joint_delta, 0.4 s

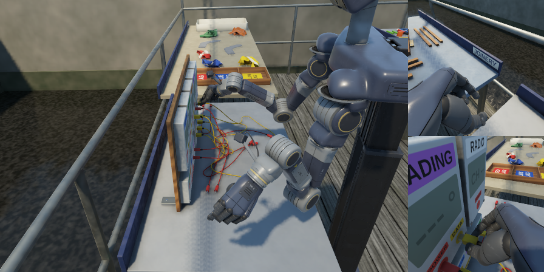R joints 26 34 -43 99 -19 -90 98, 600 -254 207, 61 12 -79, 28 -96 8, 3, tips 18 35 124, 16 60 125, 7 45 63, -10 43 56, -22 42 51. L joints 26 15 24 131 3 -92 41, 378 460 242, 61 -8 -79, -17 -98 -3, 15, tips 15 -26 124, 15 -68 126, 6 -44 74, -10 -40 66, -21 -39 59. Torso joints 615. Base. Camera 252 985 809, 23 -82 -53, -97 -25 -3

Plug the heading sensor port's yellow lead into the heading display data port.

R486504505480496517529497t504538480i509461477m500500500r499500499l500499501 L499501499497498501501499t500500500i500500500m500500500r500500499l499500499 B500500500
